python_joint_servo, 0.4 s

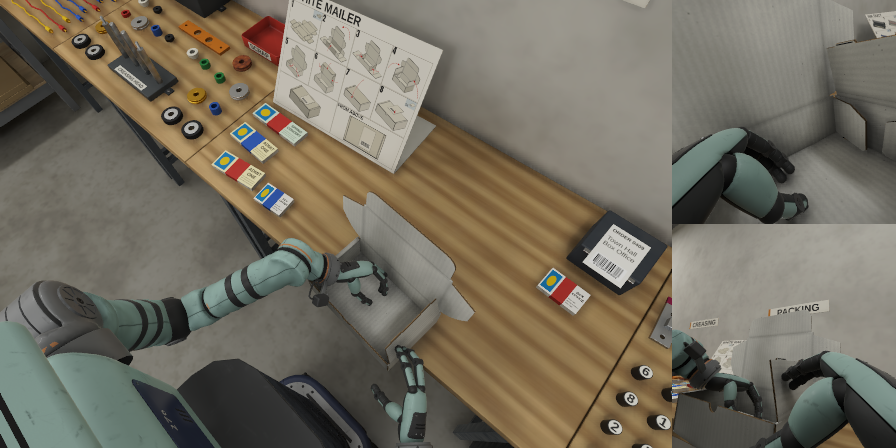R joints -18 20 -13 128 90 -35 -12, 330 -92 937, 26 85 -46, 82 5 56, 75, tips 13 -4 104, 18 84 105, 3 83 106. L joints 13 12 -21 111 50 -72 49, 434 29 869, -3 -58 -82, -98 19 -10, 23, tips 12 -21 105, 17 -57 105, 3 -57 105. Torso joints 283. Base. Camera 238 -137 1678, 29 38 -88, 69 -72 -8
right.servo_j([-0.318, 0.347, -0.234, 2.243, 1.572, -0.607, -0.216])
right.gripper.move(0.075)
right.move_thumb(0.013, -0.004, 0.104)
right.move_index(0.018, 0.084, 0.105)
right.move_middle(0.003, 0.083, 0.106)
left.servo_j([0.225, 0.213, -0.370, 1.941, 0.868, -1.263, 0.853])
left.gripper.move(0.023)
left.move_thumb(0.012, -0.021, 0.105)
left.move_index(0.017, -0.057, 0.105)
left.move_middle(0.003, -0.057, 0.105)
torso.move(0.283)
base.move(0.000, 0.000, 0.000)

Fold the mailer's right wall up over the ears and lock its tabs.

right.servo_j([-0.169, 0.445, -0.248, 2.227, 1.487, -0.747, -0.167])
right.move_thumb(0.013, -0.004, 0.105)
right.move_index(0.018, 0.083, 0.106)
left.servo_j([0.225, 0.211, -0.375, 1.916, 0.870, -1.261, 0.848])
left.gripper.move(0.026)
left.move_middle(0.001, -0.062, 0.109)
